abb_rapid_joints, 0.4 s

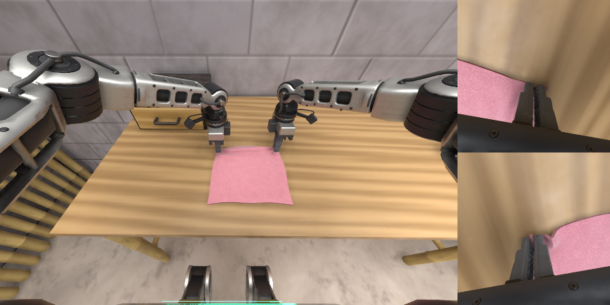R joints 89 27 -109 67 -78 78 -52, 521 -180 815, -13 0 -99, -99 -1 13, 5. L joints 93 9 -115 68 -77 68 -34, 517 40 816, 1 -1 -100, 100 1 1, 5. Torso joints 363. Base. Head 0 48. Camera 118 0 1234, 67 0 -74, 0 -100 0
T_ROB_R: MoveAbsJ [89.5,27.0,-109.0,67.4,-77.6,78.0,-52.3], vmax, fine, tool0;
T_ROB_R: g_MoveTo 4.6;
T_ROB_L: MoveAbsJ [93.4,9.2,-115.5,67.8,-76.8,67.9,-34.0], vmax, fine, tool0;
T_ROB_L: g_MoveTo 4.6;
Set_torso [363.0];
Set_base [0.0,0.0,0.0];
Set_head [0.1,48.1];

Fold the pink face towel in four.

T_ROB_R: MoveAbsJ [89.2,26.9,-109.1,67.2,-77.6,77.9,-52.4], vmax, fine, tool0;
T_ROB_R: g_MoveTo 6.6;
T_ROB_L: MoveAbsJ [93.2,9.1,-115.7,68.1,-76.8,68.0,-33.7], vmax, fine, tool0;
T_ROB_L: g_MoveTo 7.0;
Set_base [-0.1,0.0,0.0];
